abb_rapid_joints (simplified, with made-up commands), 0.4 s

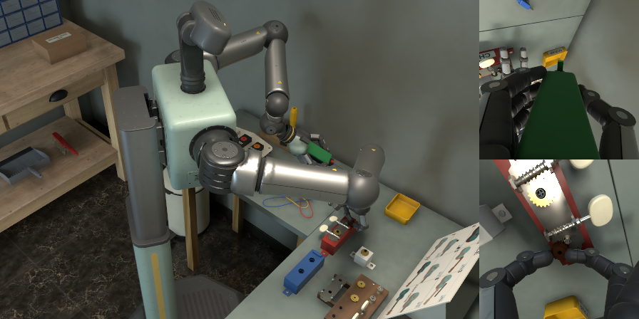R joints 83 25 -106 82 -70 -3 48, 559 -141 54, 0 1 -100, -17 99 1, 13, tips 0 -16 129, 23 103 129, 0 14 131, -23 103 129. L joints 97 22 -115 134 -71 -63 51, 504 44 214, 76 -23 -60, 60 60 53, 36, tips 0 27 144, 23 -24 146, 0 -27 146, -23 -24 146. Torso joints 795. Base. Camera -156 -1132 1346, 22 72 -66, 96 -28 2
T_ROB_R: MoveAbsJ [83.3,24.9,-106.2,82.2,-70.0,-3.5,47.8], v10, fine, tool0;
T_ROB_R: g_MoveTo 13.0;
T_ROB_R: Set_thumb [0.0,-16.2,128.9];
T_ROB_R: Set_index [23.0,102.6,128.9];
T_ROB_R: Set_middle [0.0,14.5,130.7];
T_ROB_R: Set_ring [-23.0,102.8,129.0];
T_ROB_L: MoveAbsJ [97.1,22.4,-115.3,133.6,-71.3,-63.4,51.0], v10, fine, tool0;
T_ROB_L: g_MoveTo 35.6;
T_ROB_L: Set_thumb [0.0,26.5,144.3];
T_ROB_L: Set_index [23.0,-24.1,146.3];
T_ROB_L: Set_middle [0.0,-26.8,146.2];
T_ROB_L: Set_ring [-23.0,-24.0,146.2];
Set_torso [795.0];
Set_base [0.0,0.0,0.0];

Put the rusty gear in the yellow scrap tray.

T_ROB_R: MoveAbsJ [83.3,24.8,-106.2,82.0,-69.9,-3.5,47.8], v10, fine, tool0;
T_ROB_R: g_MoveTo 0.0;
T_ROB_R: Set_thumb [0.0,-11.7,128.9];
T_ROB_R: Set_index [23.0,102.2,128.9];
T_ROB_R: Set_middle [0.0,8.8,130.5];
T_ROB_R: Set_ring [-23.0,102.2,128.9];
T_ROB_L: MoveAbsJ [97.2,22.5,-115.2,133.6,-71.4,-63.2,51.0], v10, fine, tool0;
T_ROB_L: g_MoveTo 21.1;
T_ROB_L: Set_thumb [0.0,-4.5,131.3];
T_ROB_L: Set_index [23.0,-7.5,141.2];
T_ROB_L: Set_middle [0.0,-7.9,140.3];
T_ROB_L: Set_ring [-23.0,-7.5,141.2];
Set_base [-0.1,0.0,0.0];
